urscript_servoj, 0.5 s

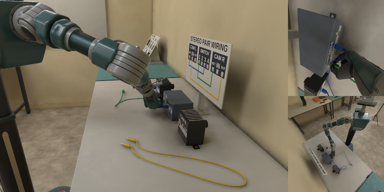R joints 33 72 -66 107 -151 35 31, 545 -309 54, 91 34 -25, -14 -33 -94, 0, tips 28 47 120, 22 70 127, 5 40 64, -10 38 59, -21 38 54. Torso joints 738. Base. Camera -256 -863 463, 72 59 -37, 64 -77 0
servoj([0.5775, 1.2516, -1.1585, 1.8590, -2.6391, 0.6029, 0.5488])
rq_move(255)
set_thumb([0.028, 0.047, 0.120])
set_index([0.022, 0.070, 0.127])
set_middle([0.005, 0.040, 0.064])
set_ring([-0.010, 0.038, 0.059])
set_little([-0.021, 0.038, 0.054])
set_torso([0.738])
set_base([0.000, 0.000, 0.0000])

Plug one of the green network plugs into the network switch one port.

servoj([0.5128, 1.2641, -1.1217, 1.8421, -2.7231, 0.4880, 0.6344])
set_thumb([0.028, 0.049, 0.119])
set_index([0.022, 0.066, 0.126])
set_middle([0.005, 0.040, 0.065])
set_ring([-0.010, 0.037, 0.059])
set_little([-0.020, 0.037, 0.055])
set_base([0.000, 0.000, -0.0002])
